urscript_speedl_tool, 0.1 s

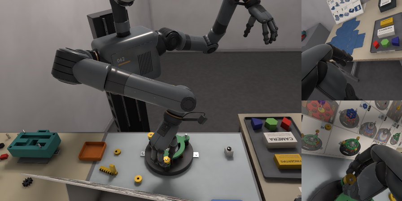R -14 588 465, 1 100 0, -76 1 -65, 17, tips 18 31 123, 25 66 125, 6 63 124, -14 43 56. L 438 382 934, 0 100 0, -52 0 85, 96, tips 17 13 122, 29 -106 123, 6 -107 125, -18 -107 121. Base. Camera 663, -7 58 81, 99 12 0

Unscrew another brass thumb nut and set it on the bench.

speedl(in_tool([0.008, 0.002, -0.001, -0.02, 0.00, -1.94]), a=5) # right
rq_move(249) # right
set_thumb([-0.005, -0.019, 0.000]) # right
set_index([0.000, 0.015, 0.002]) # right
set_middle([0.000, 0.000, 0.000]) # right
set_ring([0.000, 0.000, 0.000]) # right
speedl(in_tool([0.000, 0.000, 0.000, 0.00, 0.00, 0.00]), a=5) # left
rq_move(0) # left
set_thumb([0.000, 0.000, 0.000]) # left
set_index([0.000, 0.000, 0.000]) # left
set_middle([0.000, 0.000, 0.000]) # left
set_ring([0.000, 0.000, 0.000]) # left
set_base([0.000, 0.000, 0.00])
